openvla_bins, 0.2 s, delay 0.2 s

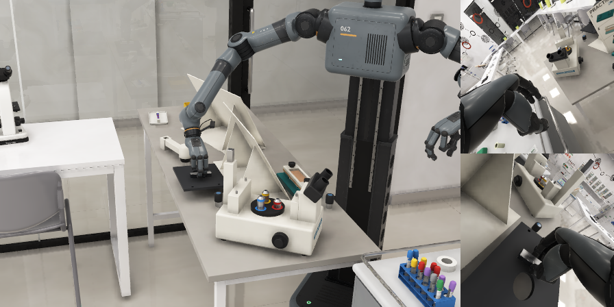R -111 72 2345, -2 92 39, 28 38 -88, 12, tips 17 32 123, 25 61 124, 6 61 124, -14 42 57. L 625 -1 1837, -3 92 40, 94 -11 32, 45, tips 17 -16 123, 26 -78 125, 6 -78 124, -13 -40 67. Base. Camera 1059, 2 -92 -39

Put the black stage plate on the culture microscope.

129 105 99 128 128 128 0 128 128 128 128 128 128 128 128 128 128 128 128 128 128 128 128 128 128 120 128 128 128 128 128 128 128 128 128 128 128 128 128 128 128
